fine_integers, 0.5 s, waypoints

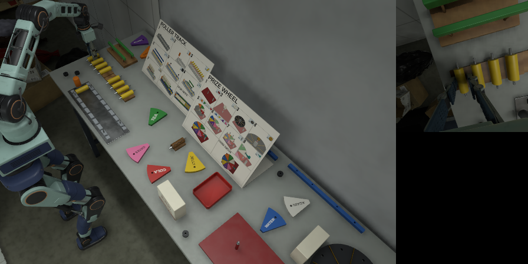R 521 399 35, 0 0 -100, 1 -100 0, 30. Base. Camera 98 -1052 1223, 38 46 -80, 78 -62 1
52066,39919,3525,-31403,-124,-5,3003,0,0,0

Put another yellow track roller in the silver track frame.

52062,39915,3393,-31391,-129,-34,1709,5,-3,0
